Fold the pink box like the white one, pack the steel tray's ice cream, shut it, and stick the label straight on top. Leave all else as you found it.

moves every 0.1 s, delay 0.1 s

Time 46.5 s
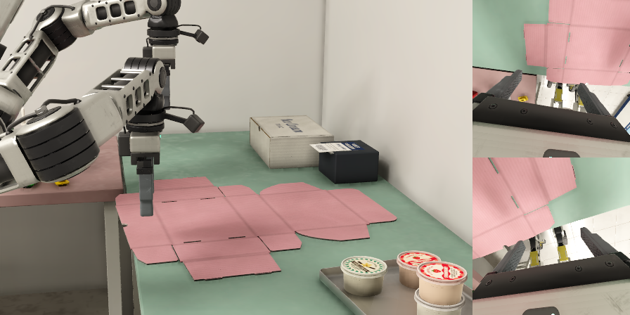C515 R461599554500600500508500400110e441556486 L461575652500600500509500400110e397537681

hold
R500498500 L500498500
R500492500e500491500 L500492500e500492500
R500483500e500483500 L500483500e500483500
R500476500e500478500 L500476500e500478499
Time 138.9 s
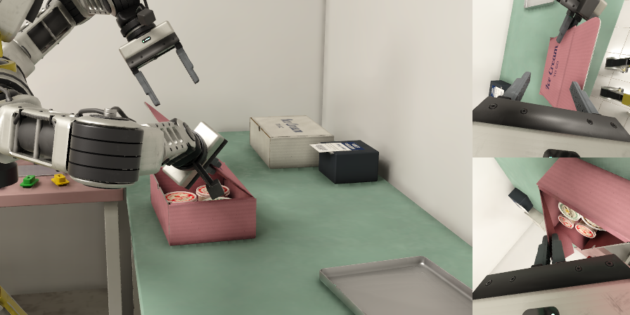C515 R489592588529543586437576483005e458555472 L471563611550584479414546480078e407524689

L508509461503497505500
L495519479501499503500e513495481
L488528494500500503500
L491533499499500504500
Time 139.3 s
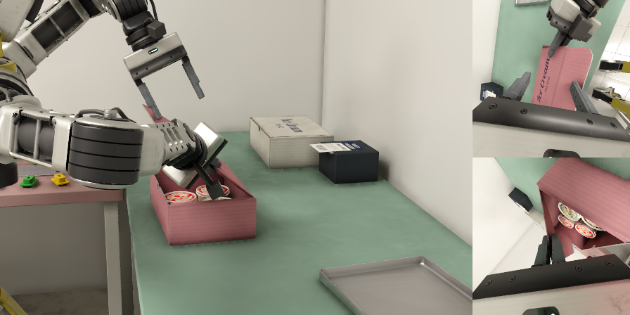C515 R489593588529543586437576483005e458555472 L472568598545588485412541478078e420517673

L499537500499500505500
L506537502499501506500
L511532503498501506491
L514526504498500506500e509515500
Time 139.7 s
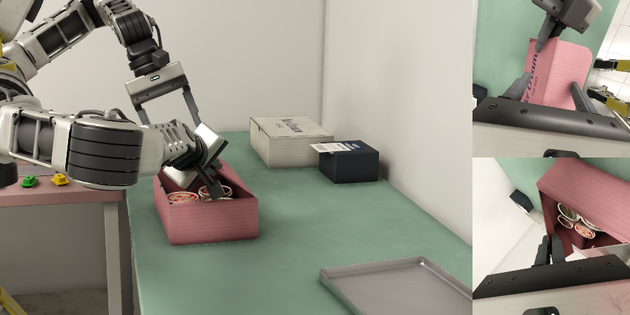C515 R490593588530543585437576484005e458555472 L472582598537591482408533477079e424523674

L513519504499500505489
L509513503499500504500
L506507502499500503500
hold
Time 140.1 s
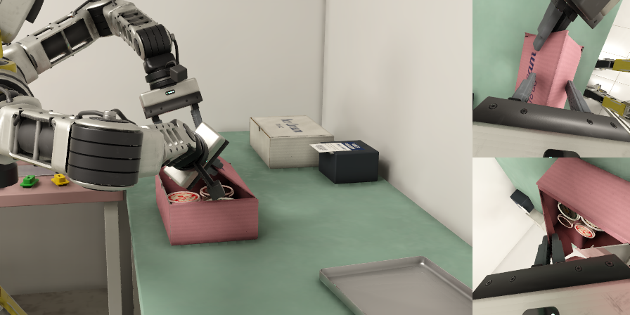C515 R490593588530543585437576484005e458556472 L476589599529594480406524476060e427528674

L502503501
hold
hold
R497500503501501501514
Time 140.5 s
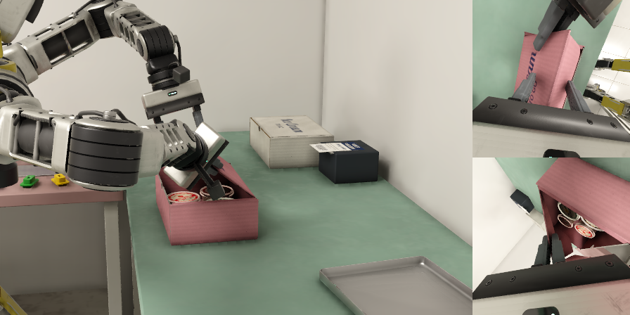C515 R490593588530543585437576484005e458556472 L476589599528594480406523476060e428529674

R497500504501503501531
R497504498
R497507491501501501510
R498507483
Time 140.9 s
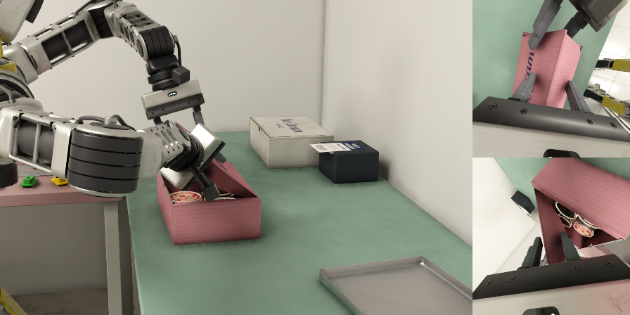C515 R489594588532542585436576487046e458558472 L476589599529594480406524476060e428529674

R500505477500500500500
R504502473
R507500472
R516499478499500503509
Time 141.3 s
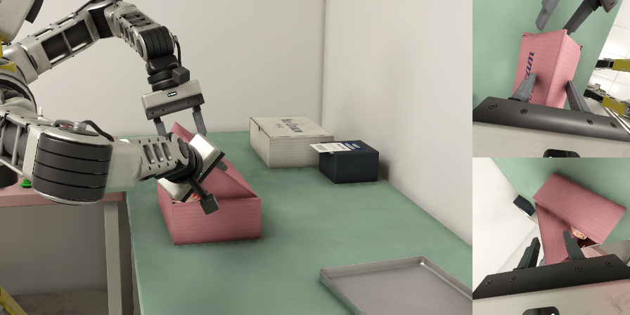C515 R489595577532542585436576487046e449557465 L476589599529594480406524476060e428529674

R527500489497500507500
R534500497496500510510
R539501502495501513500
R543503506495501515513
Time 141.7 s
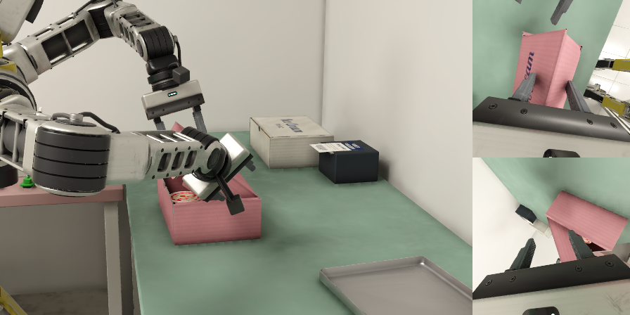C515 R501595573528549583428567484065e449555465 L476589599529594480406524476060e428529674

R545504513495501515500
R544506518495502515513
R540508523495502514500
R535509527496502513504
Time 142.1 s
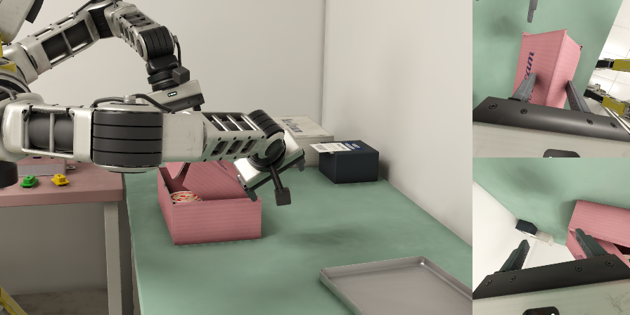C515 R520597579516560578414548481091e464552479 L476589599529594480406524476060e428529674

R526511532496502512500
R517512536496502510500
R506513540497501507500
R496514542498501505500
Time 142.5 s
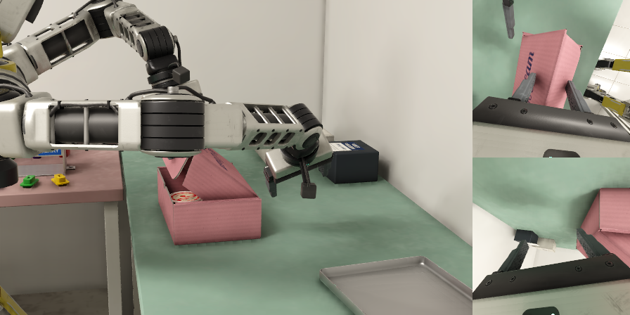C515 R529602594507567574407531480095e477553498 L476589599529594480406524476060e428529674

R489515540499501504500
R486514537499501502500
R485510523
R484504507500500501500
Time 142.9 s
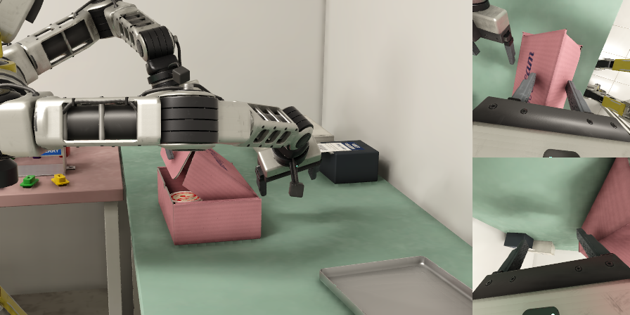C515 R525607609504568573406526480095e481554512 L476589599529594480406524476060e428529674

R488500497e498493493
R490499497 L500501500500500500497
R491500499 L499506502502502494500
L497513503503504488500
